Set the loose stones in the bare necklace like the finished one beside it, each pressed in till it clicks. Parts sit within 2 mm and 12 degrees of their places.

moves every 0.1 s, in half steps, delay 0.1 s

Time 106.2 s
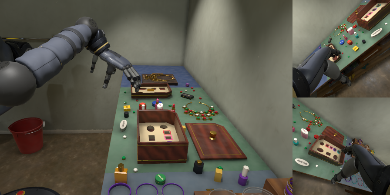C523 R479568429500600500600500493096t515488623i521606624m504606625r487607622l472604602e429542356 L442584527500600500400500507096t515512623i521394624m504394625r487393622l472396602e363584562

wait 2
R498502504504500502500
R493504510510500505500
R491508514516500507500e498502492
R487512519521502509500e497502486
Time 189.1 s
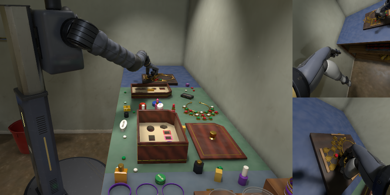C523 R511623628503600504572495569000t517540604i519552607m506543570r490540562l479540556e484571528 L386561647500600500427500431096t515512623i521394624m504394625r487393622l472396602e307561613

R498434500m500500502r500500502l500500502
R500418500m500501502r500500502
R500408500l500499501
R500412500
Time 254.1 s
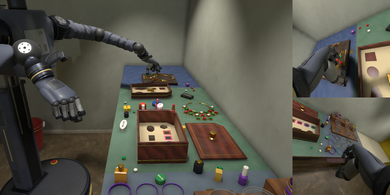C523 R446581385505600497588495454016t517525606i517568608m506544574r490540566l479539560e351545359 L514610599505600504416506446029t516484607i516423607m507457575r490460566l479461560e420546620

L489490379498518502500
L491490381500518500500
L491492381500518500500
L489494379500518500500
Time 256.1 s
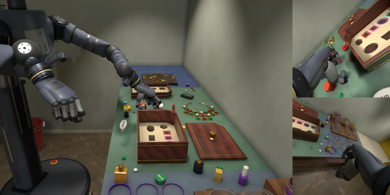C523 R446581384505600497588495454016t517525606i517568608m506544574r490540566l479539560e351545359 L504618479505600500400505503029t516484607i516423607m507457575r490460566l479461560e452566558

L500514500
L500506500
hold
L500500502
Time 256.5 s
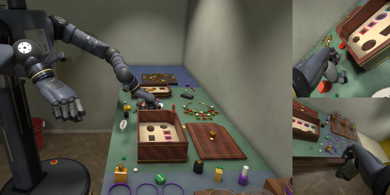C523 R446581385505600497588495454016t517525606i517568608m506544574r490540566l479539560e351545359 L504623479505600500400505503029t516484607i516423607m507457575r490460566l479461560e451569557

hold
hold
hold
L504500496500494500500
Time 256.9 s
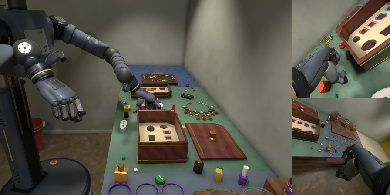C523 R446581385505600497588495454016t517525606i517568608m506544574r490540566l479539560e351545359 L504623479505600500400505503029t516484607i516423607m507457575r490460566l479461560e451569557

L509502490500488500500
L515512481500476500500
L520522475500468500500
L517534477500472500500
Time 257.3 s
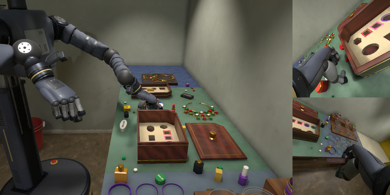C523 R446581385505600497588495454016t517525606i517568608m506544574r490540566l479539560e351545359 L507625476505600500401505491029t516484607i516423607m507457575r490460566l479461560e451569552

L513540485500480500500
L506532492500488500500
L502518498
L502508500
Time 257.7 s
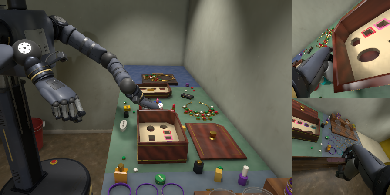C523 R446581384505600497588495454016t517525606i517568608m506544574r490540566l479539560e351545359 L509632473505600501403505478029t516484607i516423607m507457575r490460566l479461560e449572541

L500506500
L500506500
Le502496500
Lt500501500
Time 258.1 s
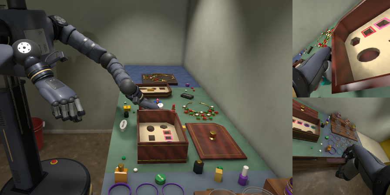C523 R446581385505600497588495454016t517525606i517568608m506544574r490540566l479539560e351545359 L509632473505600501403505478028t516483606i516423607m507457575r490460566l479461560e449572541

hold
Lt501496500i500504500
L500506502t501495500i500505500
L500508502i500505500
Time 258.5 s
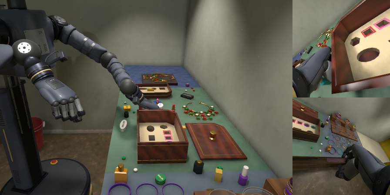C523 R446581385505600497588495454016t517525606i517568608m506544574r490540566l479539560e351545359 L509632473505600501403505478026t516482606i516425607m507457575r490460566l479461560e449572541

Lt501496500i500505500
Li500505500
Li500505500
Lt501498500i501505500
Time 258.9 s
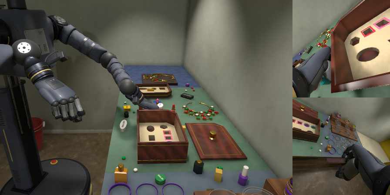C523 R446581385505600497588495454016t517525606i517568608m506544574r490540566l479539560e351545359 L509632473505600501403505478020t516479606i517431607m507457575r490460566l479461560e449572541

Lt501496500i500505500
Lt501496501i500505501
Lt501496501i501505500
Lt501496501i501505500
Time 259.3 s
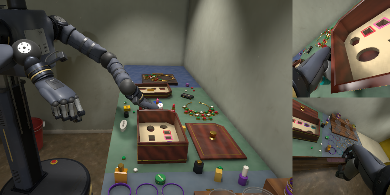C523 R446581385505600497588495454016t517525606i517568608m506544574r490540566l479539560e351545359 L509632473505600501403505478014t516476606i518437608m507457575r490460566l479461560e449572541

Lt501496501i501505500
Lt501495500i500505500
Lt501495501i500505500
Lt500495500i500505500
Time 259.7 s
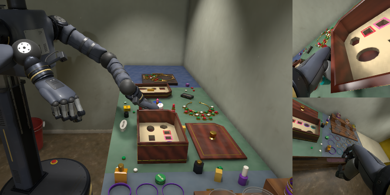C523 R446581385505600497588495454016t517525606i517568608m506544574r490540566l479539560e351545359 L509632473505600501403505478006t517471606i519443608m507457575r490460566l479461560e449572541

Lt501500500i500501500
Lt501498499i501502498m500500498r500500499l500500499
Lt501496498i501504497m500500497r500500497l501500497
Lm500500497
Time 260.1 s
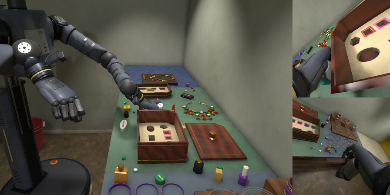C523 R446581385505600497588495454016t517525606i517568608m506544574r490540566l479539560e351545359 L509632473505600501403505478003t518469606i519444608m507457574r490460565l478461559e449572541

Lt500497499i501505498m500500497r500500497l501499497
L502494502m500500497r500500497l501499497
L500482502
L500466500i500506497m500500497r500500497l500500498
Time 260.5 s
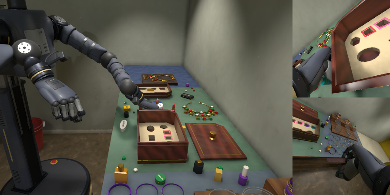C523 R446581385505600497588495454016t517525606i517568608m506544574r490540566l479539560e351545359 L509632474505600501403505478002t518467606i519444608m507457570r490460561l479460555e449572541

L500454500
L500442502i501506497m500500497r500499497l500500498
L500438504
L501436520500498500500t499498498m500500497r500499498l500499498e517472525
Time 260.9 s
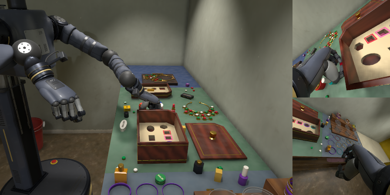C523 R446581384505600497588495454016t517525606i517568608m506544574r490540566l479539560e351545359 L509621474505600501403505478002t518467606i519444608m507456566r490459558l479460553e451569543

L502440542500496500500e515474543
L505450578500492500500e510482571
L506462607500490500500m500499498r499499499l500499499e503488592
L507472623500488500500e494490602
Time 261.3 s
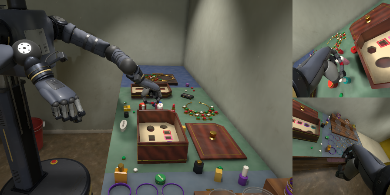C523 R446581384505600497588495454016t517525606i517568608m506544574r490540566l479539560e351545359 L510610486505600501404506474002t518467606i519444608m507456564r490459557l478459551e453564552

L507480625500488502500e486488601
L507488625502488502500m500499500r500498499e480488599
L507492625502488500500e474486597
L505496626500488500500
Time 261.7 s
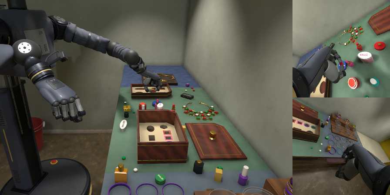C523 R446581385504600497588495454016t517525606i517568608m506544574r490540566l479539560e351545359 L511606512505600502406506465003t518467606i519444608m507455563r490457556l478459551e451562574

L507496627500488500500
L507498627500488502500
L507500625500488502500
L507502625502488500500e456476574
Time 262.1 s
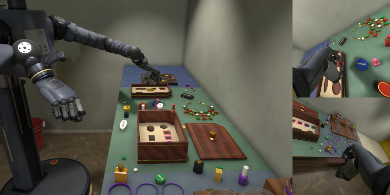C523 R446581385505600497588495454016t517525606i517568608m506544574r490540566l479539560e351545359 L512605539505600502410505457003t518467606i519444608m507455563r490457556l478459550e443559593

L507504625502488500500e454472569
L507504627500488500500e452474561
L507506627500488500500e451476555
L507510627500488500500e453476549
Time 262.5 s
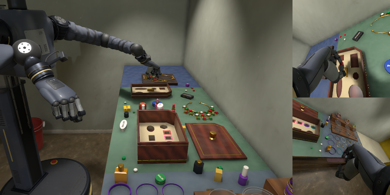C523 R446581385505600497588495454016t517525606i517568608m506544574r490540566l479539560e351545359 L514606566504600503414505450003t518467606i519444608m507455563r490457556l478459550e433554607

L507510625500488498500e459474542
L507510625500488498500e462476536
L505510624500488500500e466484528
L505512624500488500500e473484522
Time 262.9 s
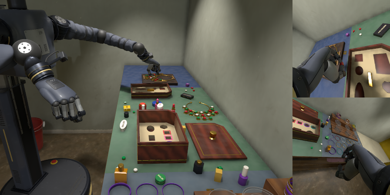C523 R446581385505600497588495454016t517525606i517568608m506544574r490540566l479539560e351545359 L515608593504600503419505442003t518467606i519444608m507455563r490457556l478459550e424549617

L507514625500488500500e477490517
L507516625500488500500e485494511
L507518625500488500500e488496507
L507518623502488498500e498500502
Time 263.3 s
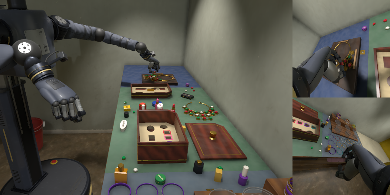C523 R446581385505600497588495454016t517525606i517568608m506544574r490540566l479539560e351545359 L516612619503600503424505435003t518467606i519444608m507455563r490457556l478459550e419546620

L505522622502488498500
L505526615500490500500
L506528607500490500500
L505528584502492498500
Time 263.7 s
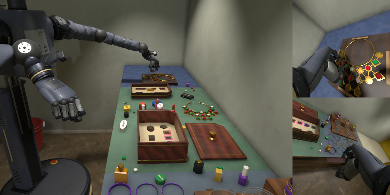C523 R446581385505600497588495454016t517525606i517568608m506544574r490540566l479539560e351545359 L517616645503600503429505429003t518467606i519444608m507455563r490457556l478459550e420548620

L504528560502494498500
L502522532
L501514514500498500500
hold
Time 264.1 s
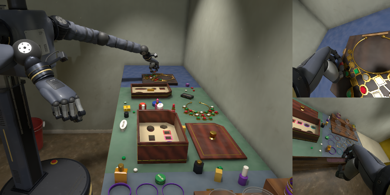C523 R446581385505600497588495454016t517525606i517568608m506544574r490540566l479539560e351545359 L518622656504600504432505427003t518467606i519444608m507455563r490457556l478459550e425552615

hold
L500500498
hold
L500502500
L500506498
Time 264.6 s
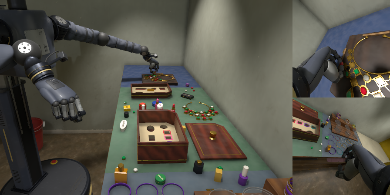C523 R446581385505600497588495454016t517525606i517568608m506544574r490540566l479539560e351545359 L518622657504600504432505427003t518467606i519444608m507455563r490457556l478459550e425553614

L498510496500498500500
L498512498
L498510500
L500506500
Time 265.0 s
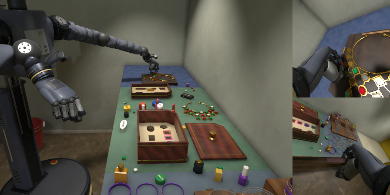C523 R446581385505600497588495454016t517525606i517568608m506544574r490540566l479539560e351545359 L518624656504600504433505426003t518467606i519444608m507455563r490457556l478459550e426553614

hold
L500502500t499499499i501507496
hold
Li501505497
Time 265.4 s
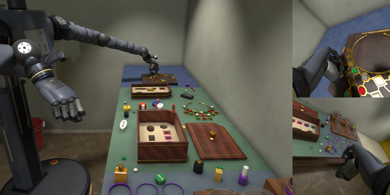C523 R446581385505600497588495454016t517525606i517568608m506544574r490540566l479539560e351545359 L518625656504600504433505426003t518467606i519444608m507455563r490457556l478459550e426554614

L498502502t500499500i501502499
L496502504t500501500i500499500
Lt500503500i500498500
L500498502t500504500i499497500
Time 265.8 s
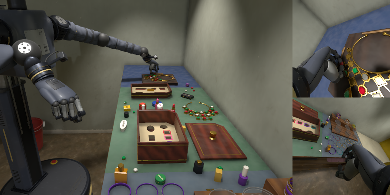C523 R446581384505600497588495454016t517525606i517568608m506544574r490540566l479539560e351545359 L517625656503600504433505426003t518467606i519442609m507455563r490457556l478459550e426554614

L502494500t500505502i500496500
L502488498t500505501i499494500m500501505r500502504l500501503
Li499496499m500502507
Lt500499499m500502507r500502507l501502506
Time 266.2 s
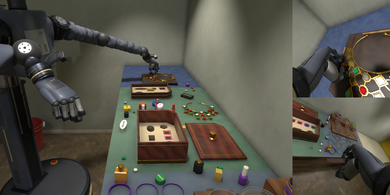C523 R446581385504600497588495454016t517525606i517568608m506544574r490540566l479539560e351545359 L518624657503600504433505426011t517472607i518438609m507455564r490457556l478459551e425553614

Lm499500506r500501504l501501503
Lm499500504r500500504
Lt500496500i501504500m500500503r500501504l500500504
L500498500t500495500i501505500m500500502
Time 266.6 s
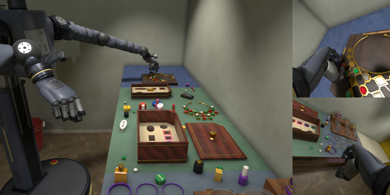C523 R446581385505600497588495454016t517525606i517568608m506544574r490540566l479539560e351545359 L518623657504600504433505426011t518471606i518435608m506457572r490459563l479461556e425553615

Li501505500
Li500505500
Lt500498500i500505500
Lt500498500i500505500
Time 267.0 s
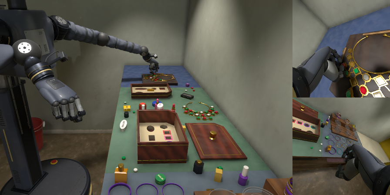C523 R446581385505600497588495454016t517525606i517568608m506544574r490540566l479539560e351545359 L518623656504600504433505426003t518467606i519441608m506457574r490460566l478461560e425553615

Lt500497500i501505500
Lt500497500i501505499
L500502502t500497500
L500508502t500497500i500502500
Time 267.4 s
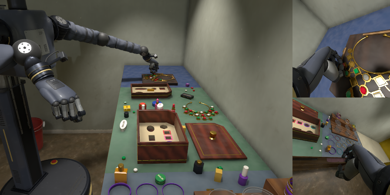C523 R446581385505600497588495454016t517525606i517568608m506544574r490540566l479539560e351545359 L518623657504600504433505426000t518464606i519447608m506457574r490460566l478461560e425553615

L500512500t500496500
L500514498t500496500
L498518500t500496500
L500522500t500499499i500502499
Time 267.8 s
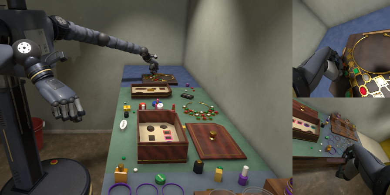C523 R446581384505600497588495454016t517525606i517568608m506544574r490540566l479539560e351545359 L518624657504600504433506426000t517460606i519449608m506457574r490460566l478461560e426554614

L500526502t501495497i501506497m500500498r500499498l501500498
Lt502491495i502510494m500500497r500500497
Lt502490495i502510495m500500497r500500497l501500497
Lm500500497r500500497
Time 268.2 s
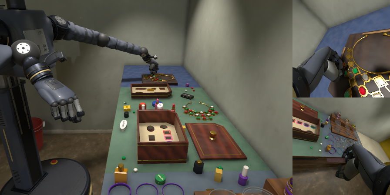C523 R446581384505600497588495454016t517525606i517568608m506544574r490540566l479539560e351545359 L518624656505600504433506426000t517460604i520449606m506457572r490460564l479461558e426554613

Lm500500497r500500497l501500497
L504506504500500500500m500500497r500500497
Lm500500497r500500497l500500498
Lm500500497r500500497l500500498
Lm500500497l500500498
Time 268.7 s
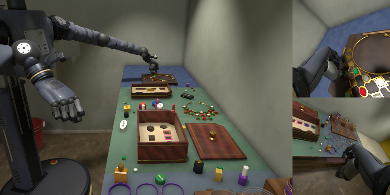C523 R446581384505600497588495454016t517525606i517568608m506544574r490540566l479539560e351545359 L518624657505600504433506426000t517460605i520450606m506456568r490460560l479461555e426554613

L498508500m500500497r500499498l500499498
L502502500
Lm500499498l500499499
Lr499499499l500499499
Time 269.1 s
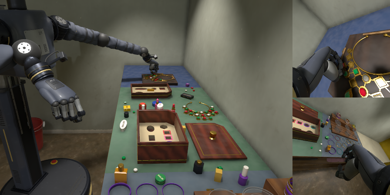C523 R446581384505600497588495454016t517525606i517568608m506544574r490540566l479539560e351545359 L518624657505600504433506426000t517460605i520450607m506456564r490460558l479460552e426554613

Lm500499499
Lr500499499l500499499
Lt502492495i502506495r500499500
Lt501500499i500497499m500500503r500500503l501501502
Lt500511501i498485501m500503506r500501508l501502506
Lt500516502i498480502m500501510r500500506
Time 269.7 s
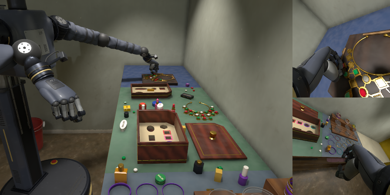C523 R446581385505600497588495454016t517525606i517568608m506544574r490540566l479539560e351545359 L518624657505600504433506426000t517460605i519449606m506455563r490458557l478459551e426554613

Lt499515503r500500503
Lt500512502m500499505r500500502l500500502
Li499499500r500500502
Lr500500502l500500502
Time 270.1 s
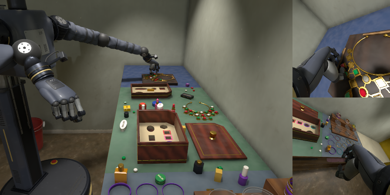C523 R446581384505600497588495454016t517525606i517568608m506544574r490540566l479539560e351545359 L518624657505600504433506426017t517475606i517430608m506456573r490459563l479460557e426554613

Lt500503501i500501500
L500504500t500502501r500501501
L498500500t500501501l500501501
L496492498502500502500t500500501i500501500
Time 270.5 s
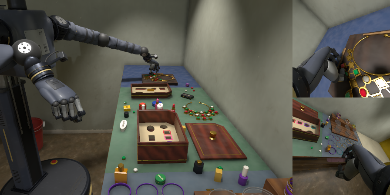C523 R446581385505600497588495454016t517525606i517568608m506544574r490540566l479539560e351545359 L518624657505600504433506426019t517477606i517431608m506456574r490460566l479460559e426554613

L492484492502502502500t500499500
L487478477t500498500
L481478455500506500500
L472480428500510500500t500498500
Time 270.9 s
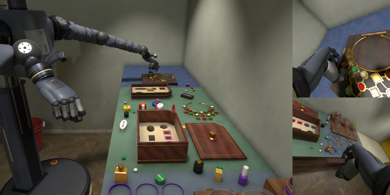C523 R446581385504600497588495454016t517525606i517568608m506544574r490540566l479539560e351545359 L516621653504600504432506427017t517476607i517431608m506456574r490460566l478461560e423552616

L465480408500512500500
L462482392500514500500
L459486385498516502500
L457488381498516502500
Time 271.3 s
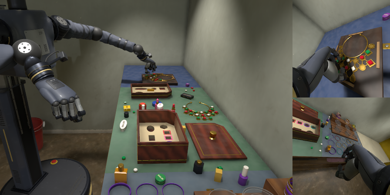C523 R446581385505600497588495454016t517525606i517568608m506544574r490540566l479539560e351545359 L509617633504600505426506434016t517475607i517431608m506456574r490460566l478461560e413545624

L459490381498514500500
L459492381498514500500
L459492383500516502500
L459494383500516502500
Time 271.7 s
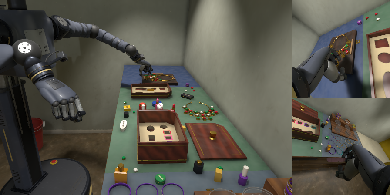C523 R446581385504600497588495454016t517525606i517568608m506544574r490540566l479539560e351545359 L500615608505600504419506442016t517475607i517431608m506456574r490460566l478461560e408542626

L459498381498516502500
L457500381498516502500e519516489
L457502383500516500500e525520485
L459502383500514500500
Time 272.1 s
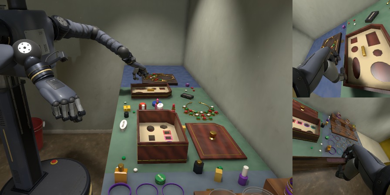C523 R446581385505600497588495454016t517525606i517568608m506544574r490540566l479539560e351545359 L491614583505600503413506452016t517475607i517431608m506456574r490460566l478461560e410544625

L459506383500514502500
L459510383500516502500
L459514383500516500500
L459518385500514500500
